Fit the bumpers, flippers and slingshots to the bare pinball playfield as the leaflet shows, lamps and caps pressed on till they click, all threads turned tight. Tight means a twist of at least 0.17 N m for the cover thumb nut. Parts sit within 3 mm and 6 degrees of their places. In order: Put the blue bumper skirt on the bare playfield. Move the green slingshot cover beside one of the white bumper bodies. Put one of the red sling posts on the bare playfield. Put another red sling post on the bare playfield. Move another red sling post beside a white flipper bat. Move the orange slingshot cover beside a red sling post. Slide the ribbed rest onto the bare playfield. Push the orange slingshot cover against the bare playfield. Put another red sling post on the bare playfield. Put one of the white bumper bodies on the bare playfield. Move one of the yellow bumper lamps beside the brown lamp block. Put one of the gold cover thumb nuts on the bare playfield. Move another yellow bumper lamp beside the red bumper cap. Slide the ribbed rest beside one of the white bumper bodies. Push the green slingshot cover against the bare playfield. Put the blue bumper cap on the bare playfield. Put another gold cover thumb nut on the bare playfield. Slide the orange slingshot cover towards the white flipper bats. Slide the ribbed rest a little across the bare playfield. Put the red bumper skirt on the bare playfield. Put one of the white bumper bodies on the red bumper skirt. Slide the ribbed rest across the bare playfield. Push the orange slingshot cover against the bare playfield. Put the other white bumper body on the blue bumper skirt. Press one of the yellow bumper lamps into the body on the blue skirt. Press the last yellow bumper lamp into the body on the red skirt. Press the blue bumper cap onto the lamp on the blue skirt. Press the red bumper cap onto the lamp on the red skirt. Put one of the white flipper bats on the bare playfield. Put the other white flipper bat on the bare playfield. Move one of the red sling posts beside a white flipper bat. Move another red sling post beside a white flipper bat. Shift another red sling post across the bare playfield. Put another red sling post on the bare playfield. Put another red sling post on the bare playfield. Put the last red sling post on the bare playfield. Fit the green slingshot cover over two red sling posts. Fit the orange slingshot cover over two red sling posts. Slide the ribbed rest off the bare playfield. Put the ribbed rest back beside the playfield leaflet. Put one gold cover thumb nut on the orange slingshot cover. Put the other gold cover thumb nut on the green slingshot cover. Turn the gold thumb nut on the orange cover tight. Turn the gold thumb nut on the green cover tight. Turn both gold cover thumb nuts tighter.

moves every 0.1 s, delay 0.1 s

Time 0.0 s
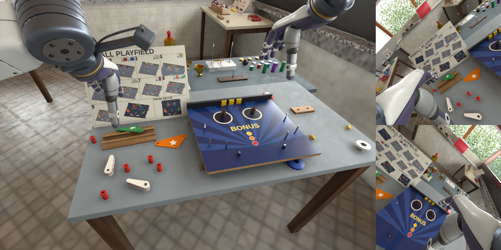C542 R557549363500600500480500598096t515488623i521606624m504606625r487607622l472604602e615503274 L459563338500600500520500402096t515512623i521394624m504394625r487393622l472396602e388533285 E487542

hold
Rm500498500
Ri498500500m500481499r500489501l500498501
Ri496500500m500456485r500458494l502476507
Ri495500500m502445462r502437467l506446496
Rm502459456r503450448l507439468
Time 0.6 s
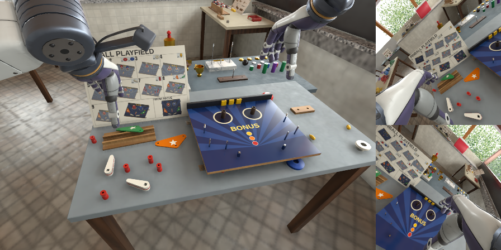C542 R557549363500600500480500598080t515488623i517606624m504561609r488562613l474576609e615503274 L459563338500600500520500402096t515512623i521394624m504394625r487393622l472396602e388533285 E487542

Ri498500500m502483469l505462455
Rl501489465
Rm500499494l500500486
Rm500500496r500501495l501500495
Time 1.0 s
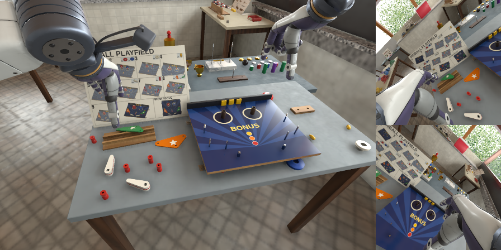C542 R557549363500600500480500598071t515488623i515605624m506543576r490540570l478538563e615503274 L459563338500600500520500402096t515512623i521394624m504394625r487393622l472396602e388533285 E487542

R500501500l501501497
R500503498499499500500l500501497
R501507496499498500500r500500499l500501499e507510502
R501511494498496501500e513519504
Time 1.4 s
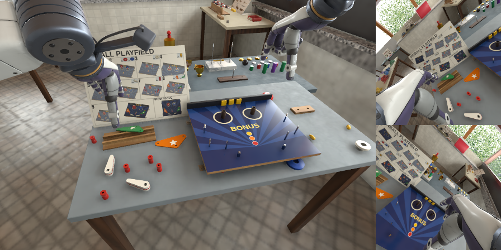C542 R557550363500600499479501598072t515488623i515605624m506544575r490541566l479539560e616504275 L459563338500600500520500402096t515512623i521394624m504394625r487393622l472396602e388533285 E487542

R503515491498494501500e517527505
R505518489497493501500e520532504
R507520486498493501500e522539502
R509521484498493502500e524546500
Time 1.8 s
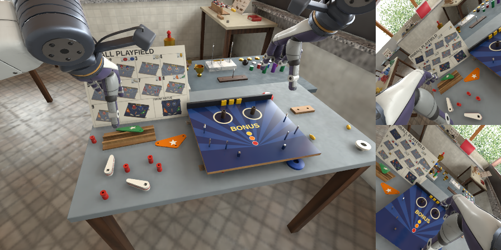C542 R559557358499600496470503595072t515488623i515606624m506544575r490541566l479539560e623516276 L459563338500600500520500402096t515512623i521394624m504394625r487393622l472396602e388533284 E487542

R513522483499493502500e524552497
R518522482499493502500e523556493
R522523481500495501500e520556488
R526522480501497501500e517557483
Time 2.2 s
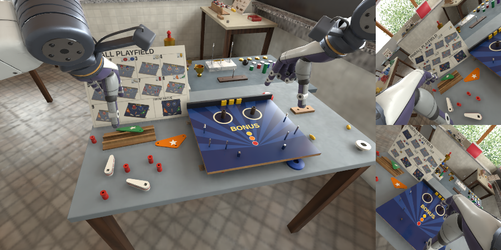C542 R566567350497600496462503592072t515488623i515606624m506544575r490541566l479539560e632538273 L459563338500600500520500402096t515512623i521394624m504394625r487393622l472396602e388533284 E487542

R528521480502499500500
R531521479502500500500
R532520479502502499500e507550472
R531519480501504499500
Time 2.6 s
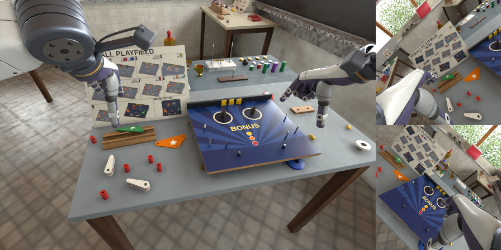C542 R577574343496600499462500593072t515488623i515606624m506544575r490541566l479539560e636560264 L459563338500600500520500402096t515512623i521394624m504394625r487393622l472396602e388533285 E487542

R530518480501505498500
R526515481501504498500e499532474
R523512483500504497500
R517509487500503498500
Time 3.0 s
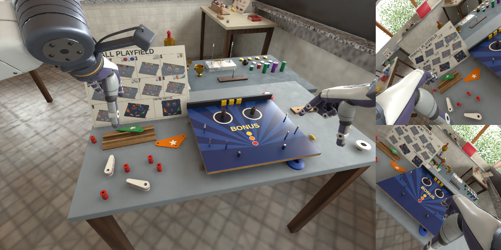C542 R587580335499600500468499595072t515488623i515606624m506544575r490541566l479539560e636573253 L459563338500600500520500402096t515512623i521394624m504394625r487393622l472396602e388533285 E487542

R511506492500503499500
R505504496
hold
hold
